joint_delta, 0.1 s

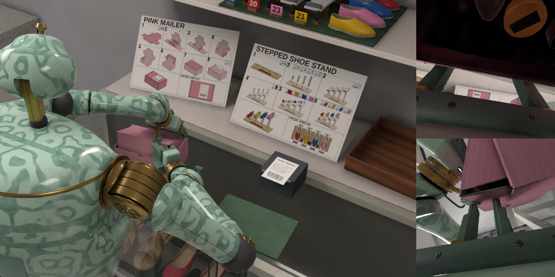R joints 28 43 -54 114 46 -7 96, 457 -38 119, 56 82 -7, -12 -1 -99, 23. L joints 78 2 -88 64 67 -85 -84, 623 -6 68, 55 3 -84, -5 100 0, 90. Torso joints 388. Base. Camera -617 -700 1105, 73 33 -60, 42 -91 2

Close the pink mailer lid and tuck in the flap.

R501498501498500499501500 L497500496498487507502500 B500500500
